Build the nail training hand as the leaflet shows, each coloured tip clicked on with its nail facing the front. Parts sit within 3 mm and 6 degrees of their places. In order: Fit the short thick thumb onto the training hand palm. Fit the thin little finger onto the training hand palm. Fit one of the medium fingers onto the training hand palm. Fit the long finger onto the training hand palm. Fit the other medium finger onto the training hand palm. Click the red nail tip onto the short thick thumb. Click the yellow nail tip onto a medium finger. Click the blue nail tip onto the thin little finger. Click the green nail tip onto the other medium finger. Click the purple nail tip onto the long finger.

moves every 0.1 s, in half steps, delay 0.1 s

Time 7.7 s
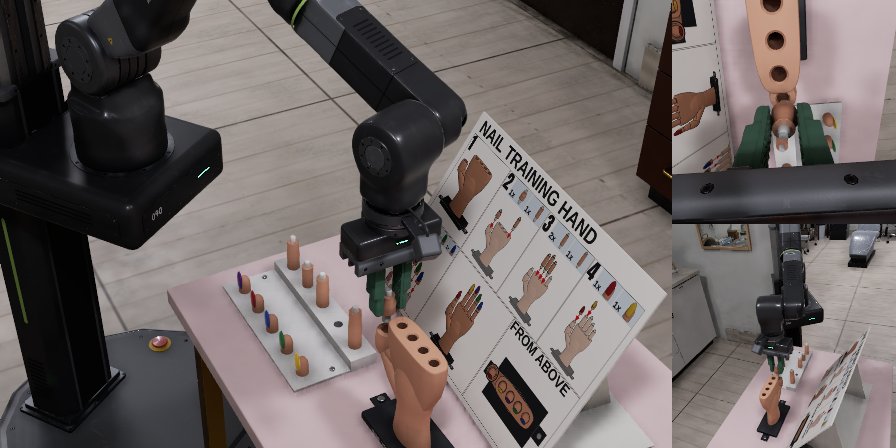C536 R509711496500600500412500453021e462603560

R500498503
R501500502
R501508502
R501516502
R501520502
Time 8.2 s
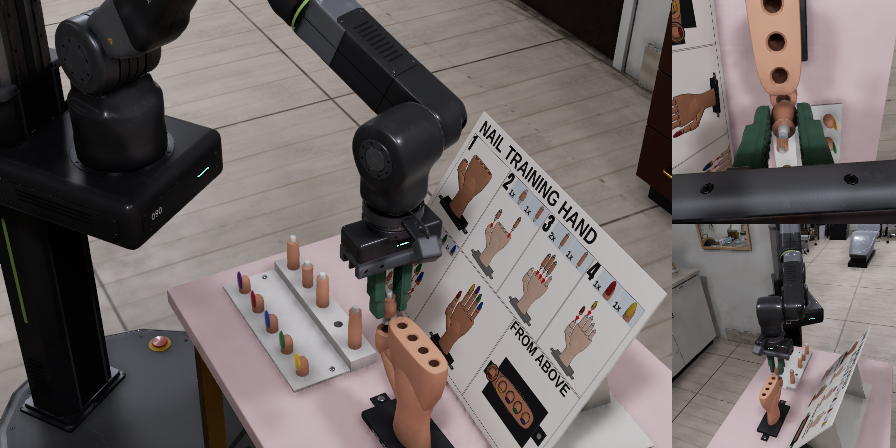C536 R509712496500600500412500453021e463604560

R500520503
R498518504
R500516503
R500514503
R500510503
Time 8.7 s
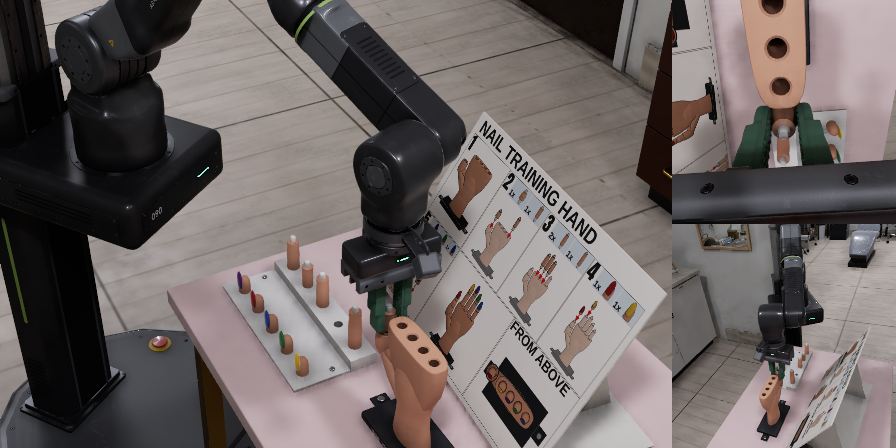C536 R509718496500600500412500453021e464606558

hold
hold
R498502501500500500520
hold
hold
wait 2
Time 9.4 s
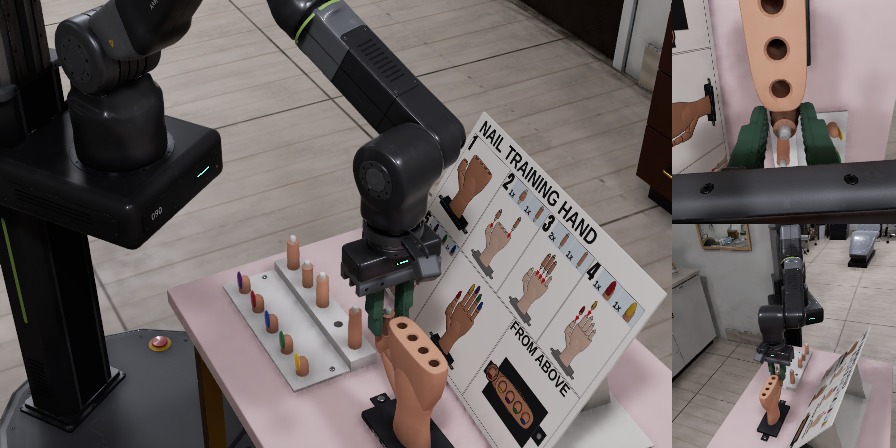C536 R509719496500600500412500453037e465606558

hold
hold
hold
R500478503
R498456507
R494438515
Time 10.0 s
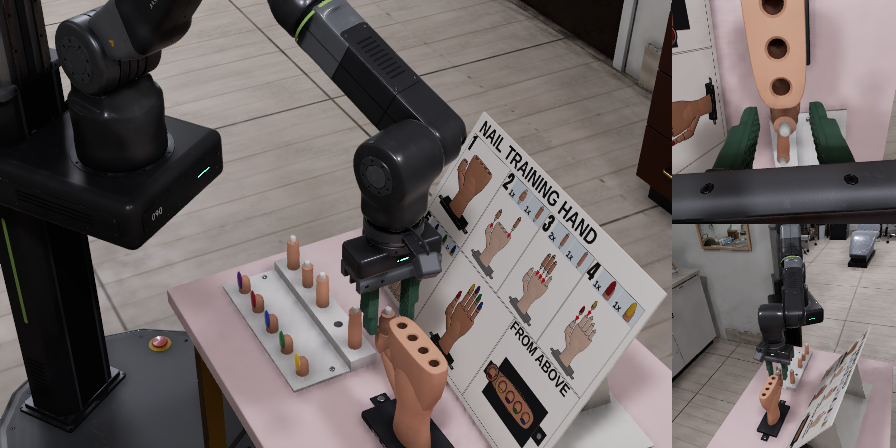C536 R509716496500600500412500453041e464606558

R487434525
R479450542
R475474555
R468504569
R462528578
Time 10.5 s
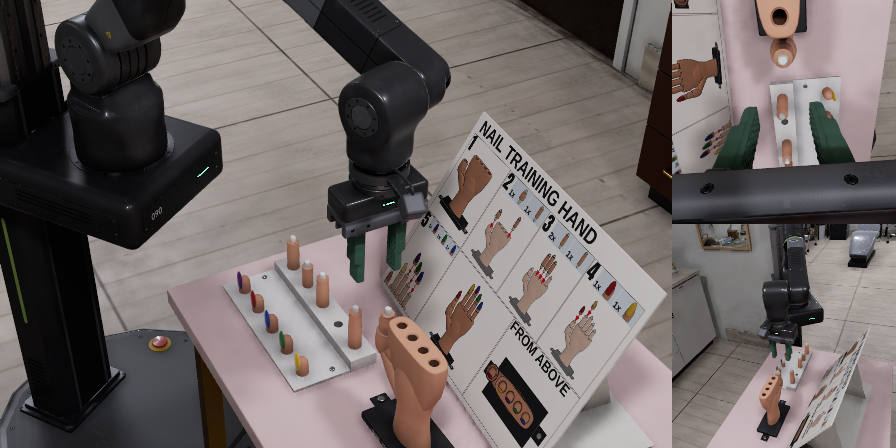C536 R504704507500600500412500453041e457596567

R460542582
R462546581
R462548581
R461548579
R461550579
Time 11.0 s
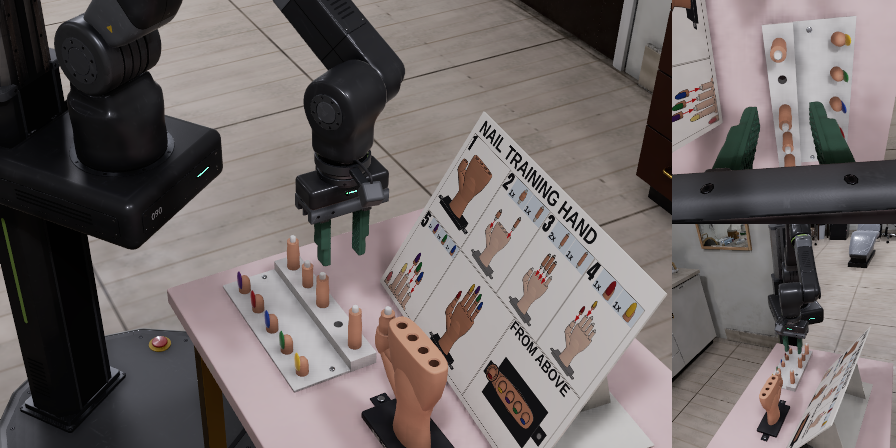C536 R493717529500600500412500453041e454590576

R462550578
R464550574
R468548566
R477540549
R485530530
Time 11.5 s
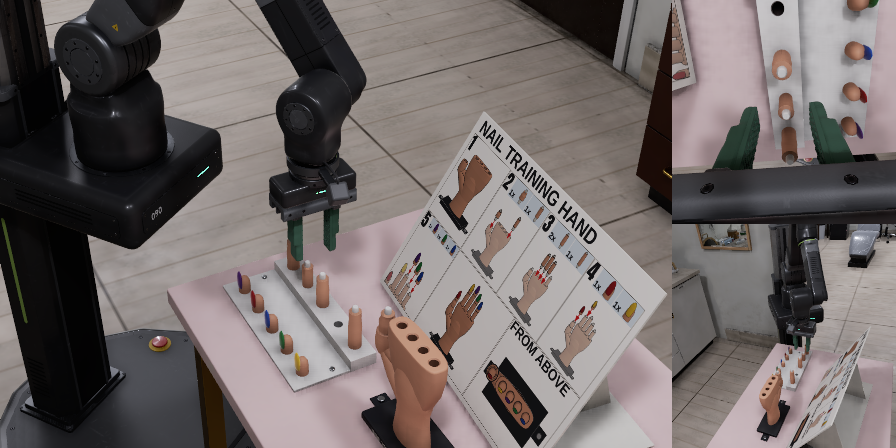C536 R484731549500600500412500453041e457590582

R491516515
hold
hold
hold
R498512501
R498526501
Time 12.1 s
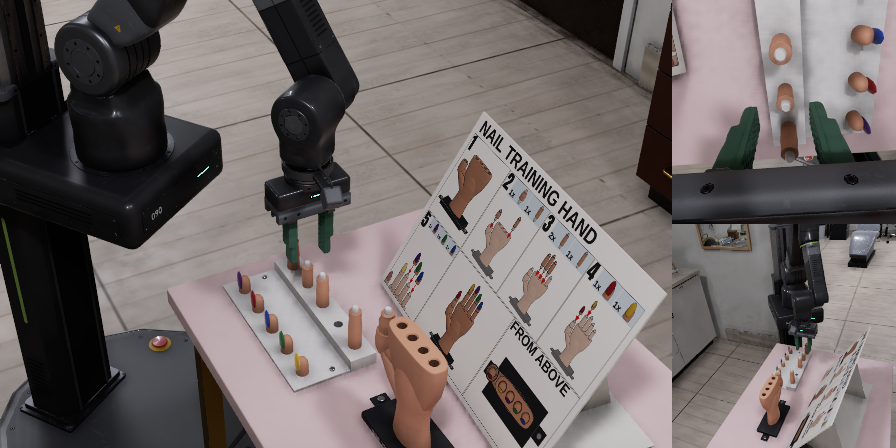C536 R483734551500600500412500453041e459591582

R498534501
R497536500
R497532500
R498526501
R498514501
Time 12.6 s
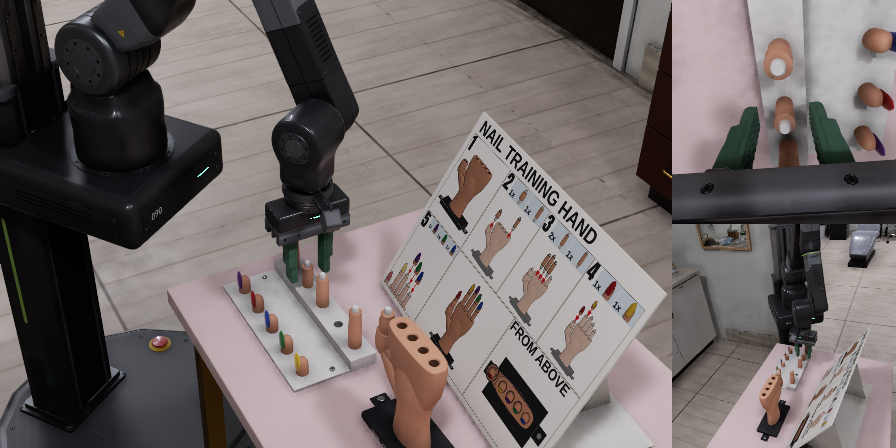C536 R483743551500600500412500453041e466597578

hold
hold
R498498501500500500460
hold
hold
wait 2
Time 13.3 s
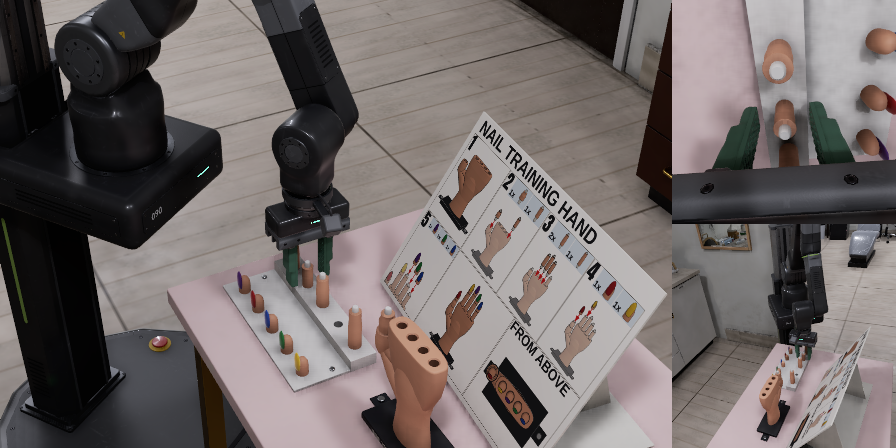C536 R482745551500600500412500453041e468598577

hold
hold
hold
R500478500
R500454500
R499428496
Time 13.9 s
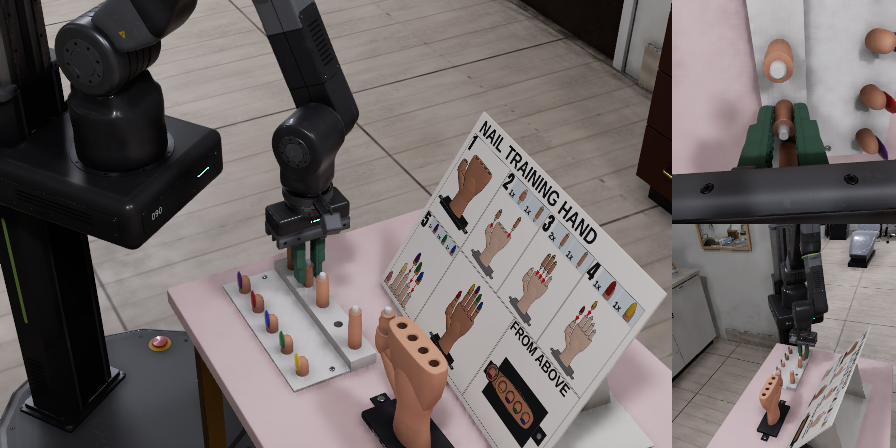C536 R483743551500600500412500453016e467597578

R504412489
R513406475
R519410460500500500500
R527418443
R532428431
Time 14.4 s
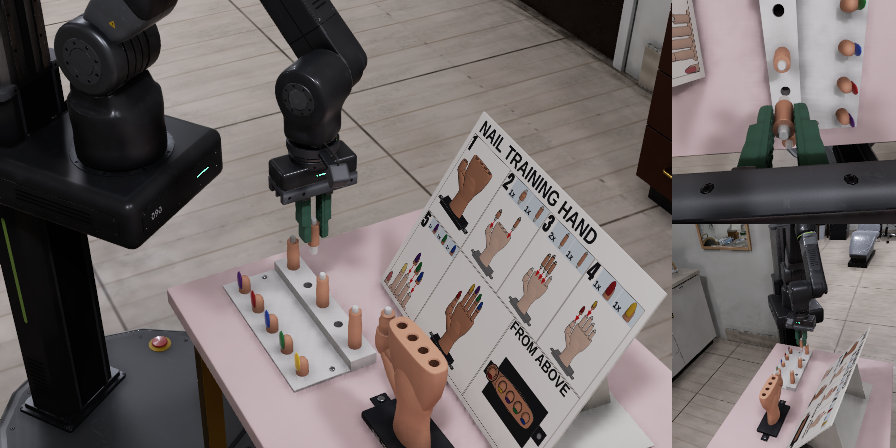C536 R486720546500600500412500453016e450585585

R536442423
R540452418
R542460414
R543466413
R545472411
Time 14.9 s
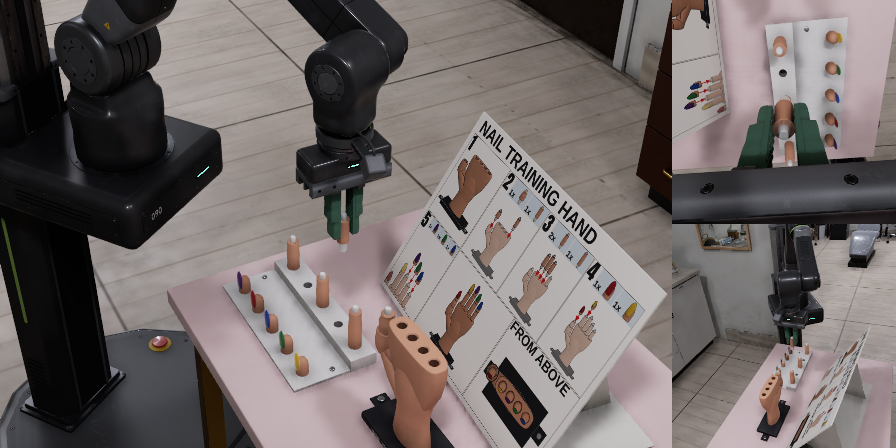C536 R496704524500600500412500453016e449587578

R544476410
R544480410
R544484407
R545488409
R545492409
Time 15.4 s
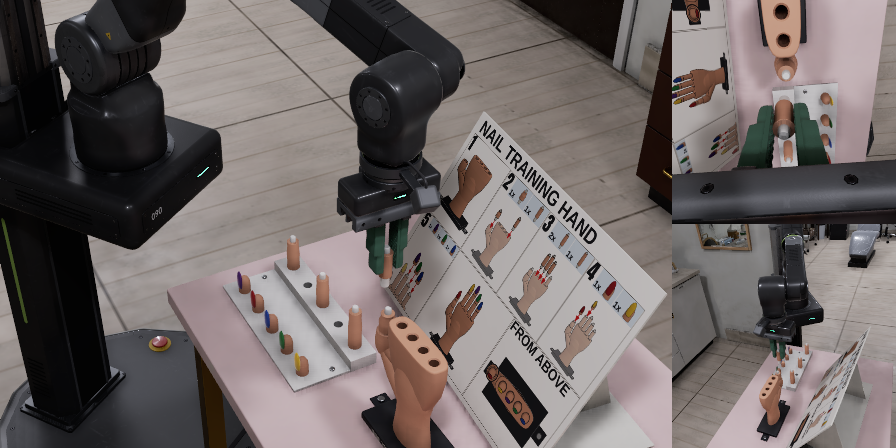C536 R509698498500600500412500453016e459599564

R543498413
R538504419
R528512442
R517516466
R507510487
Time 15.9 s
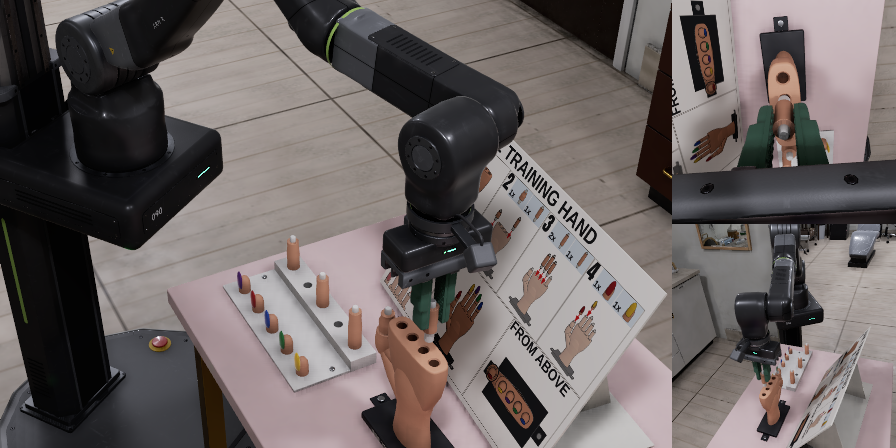C536 R520699475500600501412500453016e469617549

hold
hold
hold
hold
hold
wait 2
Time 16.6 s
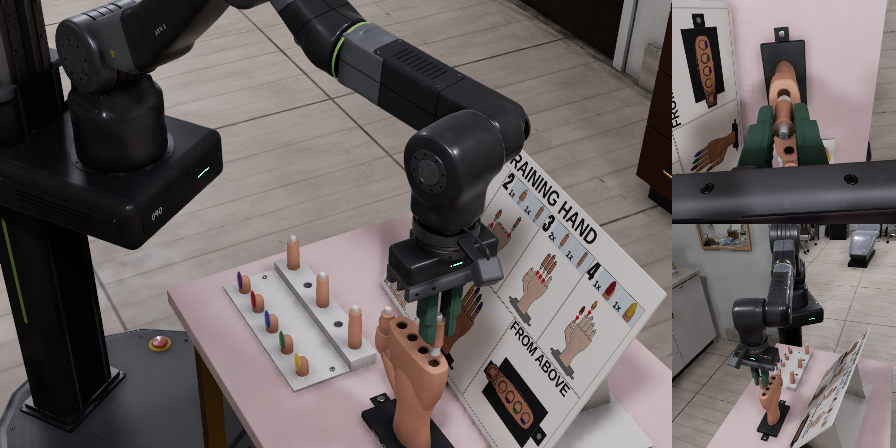C536 R521700473500600500412500453016e470620547

R500506503
R501516504
R500520503
R500520503
R497518502
R498518504
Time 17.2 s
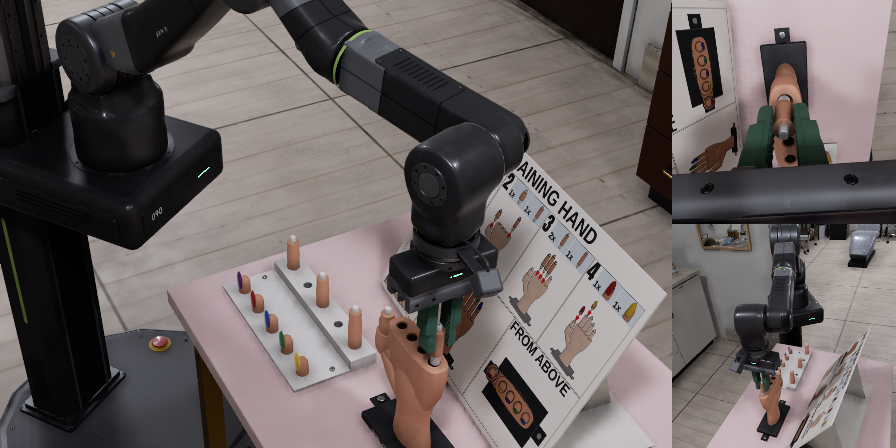C536 R522704473500600500412500453016e471621547

R500514503
R500508503
hold
hold
R500502503500500500525
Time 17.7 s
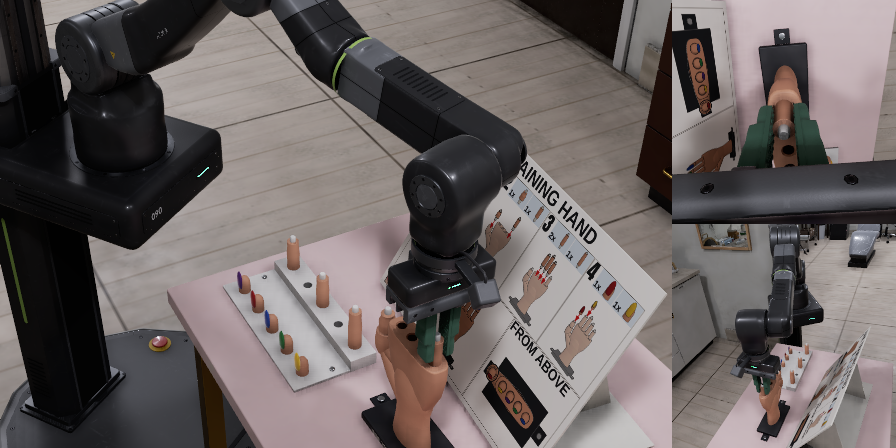C536 R521708473500600500412500453016e471622546

hold
hold
hold
hold
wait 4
R496480508
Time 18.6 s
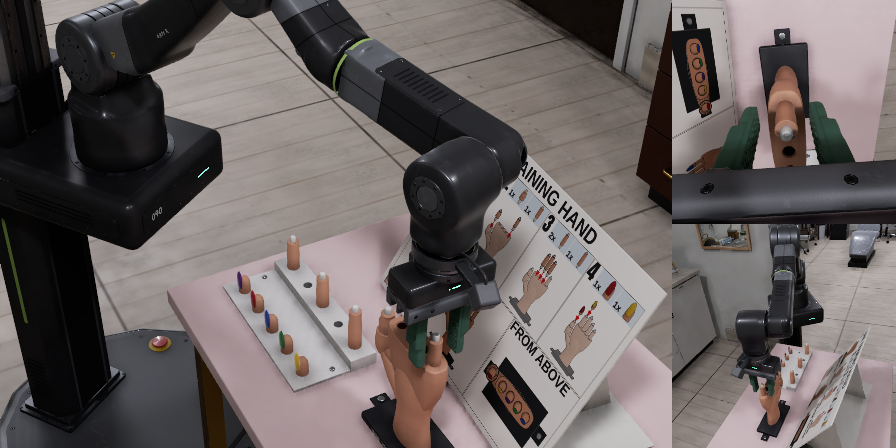C536 R522708473500600500412500453041e471622546

R490466520
R479466542
R470478562
R461494579
R457508587
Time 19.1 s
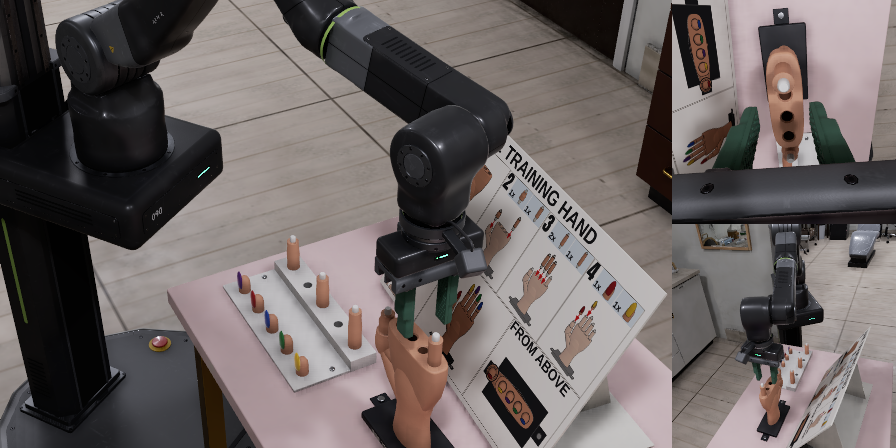C536 R517702481500600500412500453041e467612553

R456518590
R456524590
R456526590
R455526589
R455528589
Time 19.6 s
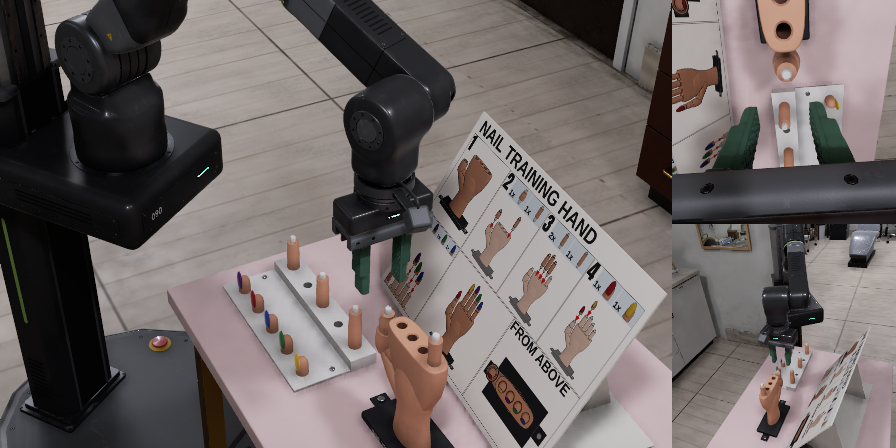C536 R505708506500600500412500453041e458597567

R455528589
R457528587
R457528587
R457530587
R455530586
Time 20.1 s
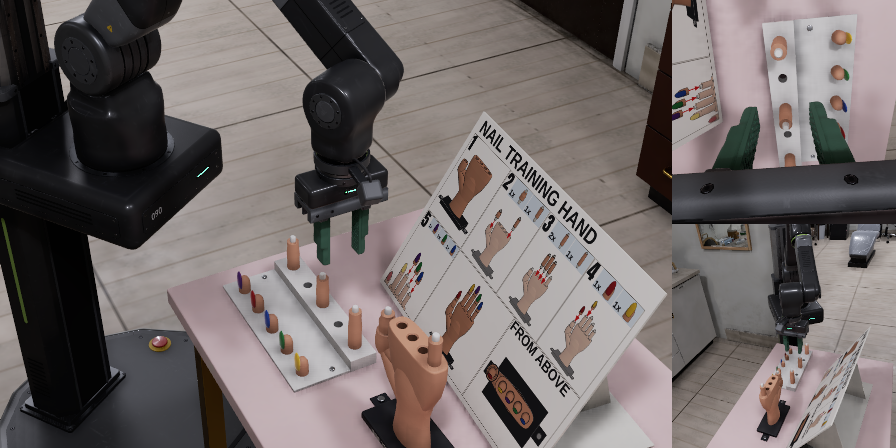C536 R493716530500600500412500453041e453589578

R455530586
R455532586
R457532582
R463532572
R472528555
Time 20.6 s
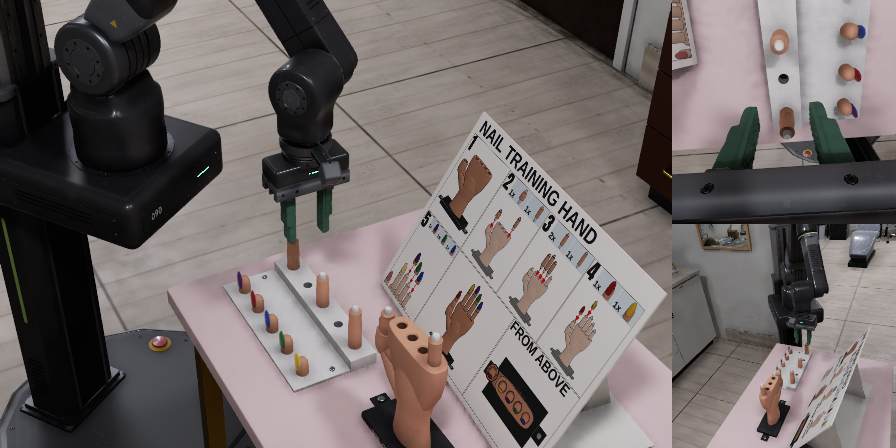C536 R481725553500600500412500453041e452586587

R483522536
R491512517
hold
hold
hold
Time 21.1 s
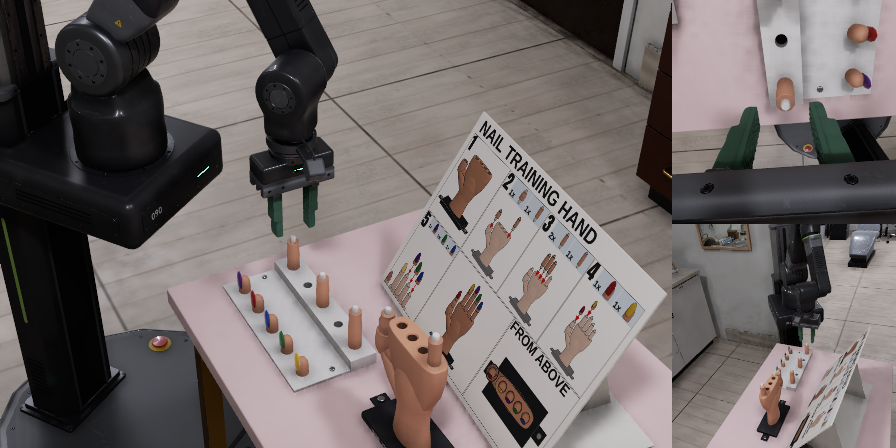C536 R477730562500600500412500453041e454586590

hold
hold
R499500498
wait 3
R498512501
R498526501
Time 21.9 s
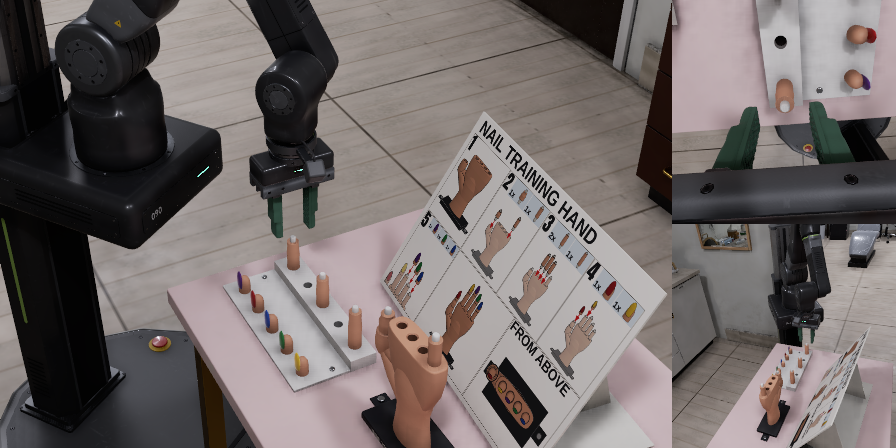C536 R477730562500600500412500453041e454587589

R498534501
R498538501
R498534501
R498526501
R498514501
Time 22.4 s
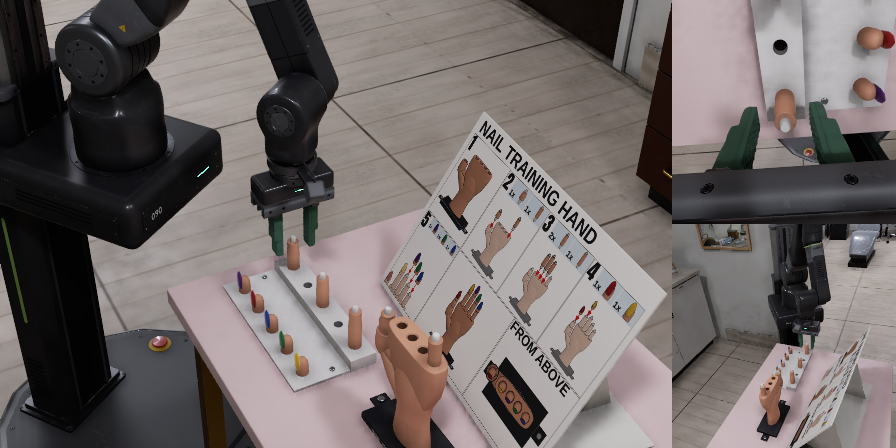C536 R477740562500600500412500453041e463593586

hold
hold
R497498500500500500460
hold
hold
hold
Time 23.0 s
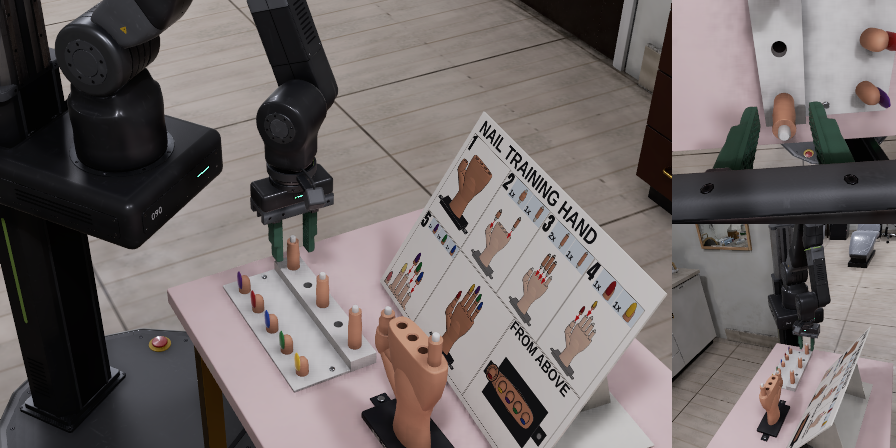C536 R477742562500600500412500453031e465594585

hold
hold
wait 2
R498478501
R502452499
R504432486
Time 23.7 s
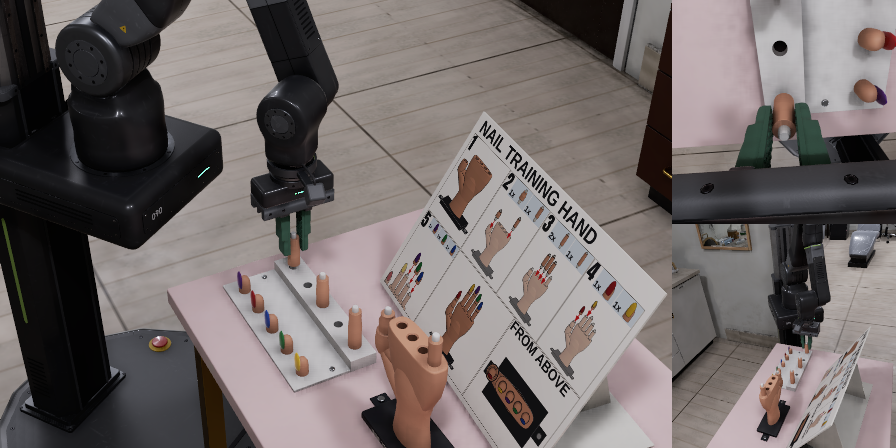C536 R477738562500600500412500453018e463593585

R514422469
R526424449
R534432433
R538440422
R540446418
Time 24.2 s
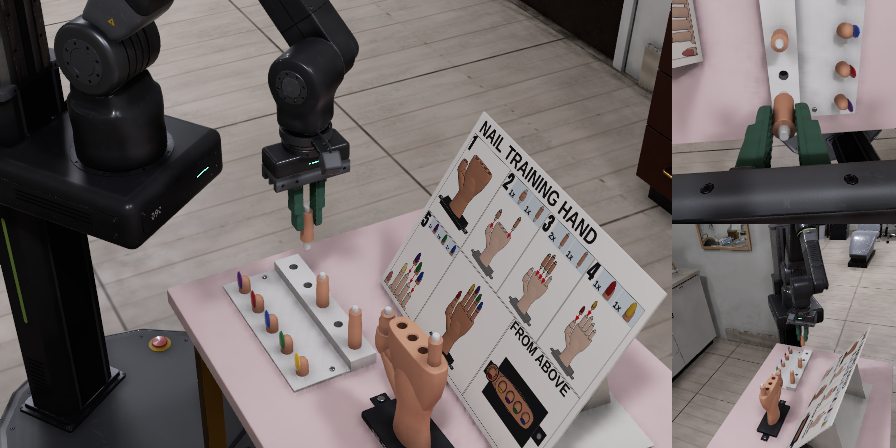C536 R484718549500600500412500453018e448584588

R540452415
R542456414
R543460413
R543460413
R543462413
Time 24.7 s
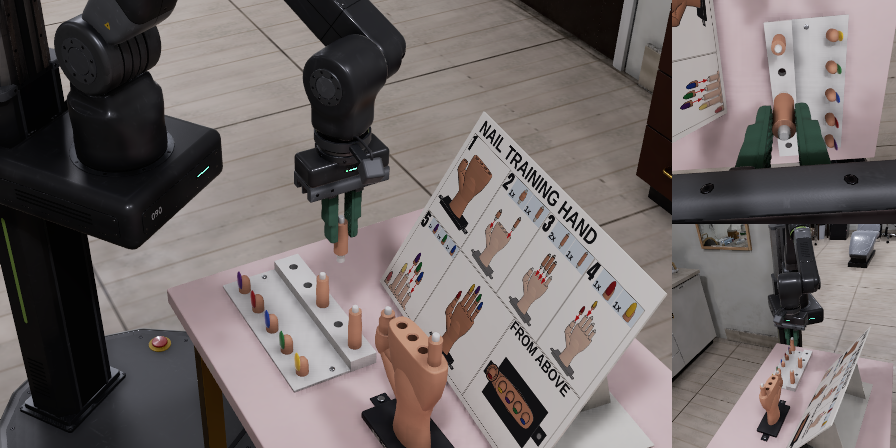C536 R496706524500600500412500453018e449587579

R543464413
R542466411
R544468410
R545472409
R544476410
